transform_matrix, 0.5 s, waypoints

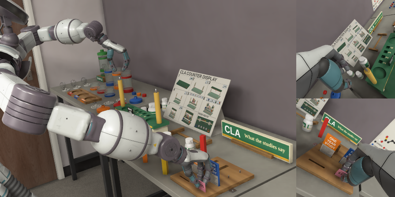R 709 -542 50, 17 4 -98, 95 26 17, 1, tips 21 45 154, 34 67 155, 9 67 155. L 623 330 331, 0 0 -100, -97 25 0, 26, tips 22 -35 153, 34 -81 155, 9 -81 154. Base. Camera 269 -1640 744, 24 93 -29, 96 -28 -10
right matrix: -0.263 0.950 0.168 0.709 0.965 0.259 0.045 -0.542 -0.001 0.174 -0.985 0.050; gripper: 0.001; thumb: 0.021 0.045 0.154; index: 0.034 0.067 0.155; middle: 0.009 0.067 0.155
left matrix: -0.252 -0.968 -0.002 0.623 -0.968 0.252 -0.003 0.330 0.003 0.001 -1.000 0.331; gripper: 0.026; thumb: 0.022 -0.035 0.153; index: 0.034 -0.081 0.155; middle: 0.009 -0.081 0.154
base: 0.000 0.000 0.000

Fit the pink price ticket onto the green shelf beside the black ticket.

right matrix: -0.263 0.950 0.170 0.703 0.965 0.259 0.045 -0.497 -0.001 0.176 -0.984 0.147; gripper: 0.000; thumb: 0.022 0.058 0.149; index: 0.033 0.061 0.153; middle: 0.009 0.061 0.152
left matrix: -0.252 -0.968 -0.001 0.622 -0.968 0.252 -0.003 0.330 0.003 0.000 -1.000 0.332
